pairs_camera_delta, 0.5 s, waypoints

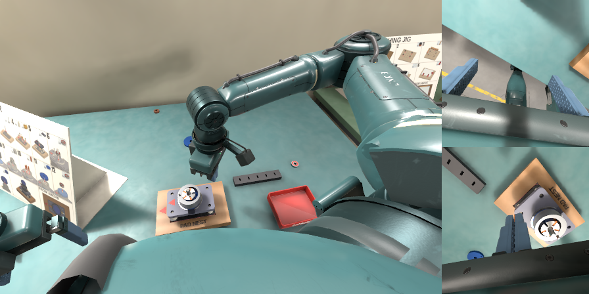R -21 73 468, 1 66 75, -37 70 -61, 2. L -318 198 326, 0 67 74, 87 -37 34, 110. Base. Head -30 48. Camera 529, 0 -67 -74

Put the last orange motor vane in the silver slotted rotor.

R: position x=-46 y=+10 z=-36 rotation rx=-0.3 ry=-21.6 rz=-24.0 grip=-2 | L: position x=+0 y=+0 z=+0 | base forward=+0 left=+0 turn_left=+0.0
